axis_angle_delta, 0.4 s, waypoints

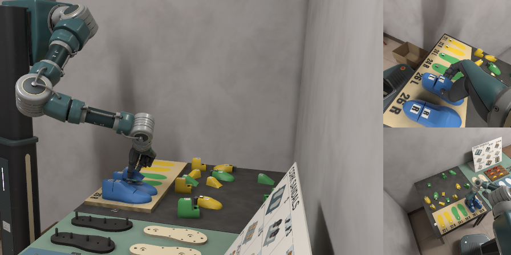R 93 -382 83, -11 28 -95, 93 37 0, 31, tips 15 24 124, 24 69 125, 7 70 125, -10 43 56, -22 41 51. Base. Camera -818 -1234 511, 81 55 -21, 57 -82 4

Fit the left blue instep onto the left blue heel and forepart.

position: 0.1 0.0 -0.4; rotation: 0.44 0.51 0.74 0.3; gripper: 1.6; thumb: 0.1 1.8 -0.5; index: -0.1 -1.0 -0.2; middle: -0.1 -0.9 -0.3; ring: 0.0 0.0 0.0; little: 0.0 0.0 0.0
base: 0.0 0.0 0.0
